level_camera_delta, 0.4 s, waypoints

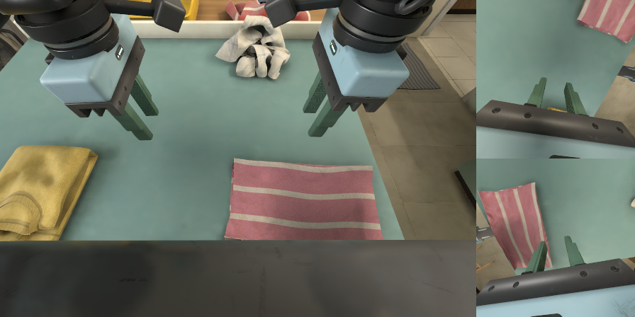R 116 228 193, -5 100 0, -1 0 100, 36. L -139 231 189, 6 100 0, 1 0 -100, 36. Base. Head 0 62. Camera 1131, 0 88 47, 100 0 0

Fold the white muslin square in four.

R500500499500500500500 L500499499500500500500 B526521501
